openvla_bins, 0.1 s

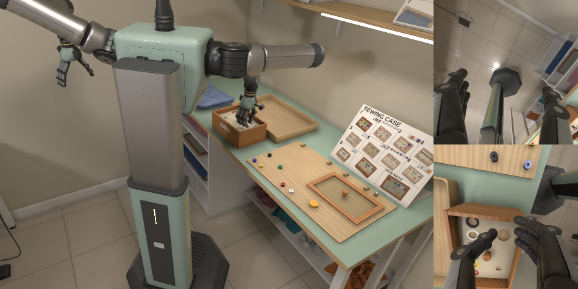R 153 -115 1543, -4 84 54, -72 35 -60, 29, tips 0 -24 145, 23 23 146, 0 23 146, -23 23 146. L -651 -311 1408, -2 82 57, 65 -42 63, 126, tips 0 76 145, 23 -74 147, 0 -74 147, -23 -74 147. Base. Camera 917, 2 -83 -56

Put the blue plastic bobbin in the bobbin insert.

130 131 122 128 139 135 59 128 128 128 128 128 128 128 128 128 128 128 128 128 128 128 128 128 128 255 128 128 128 128 128 128 128 128 128 128 128 128 128 128 128
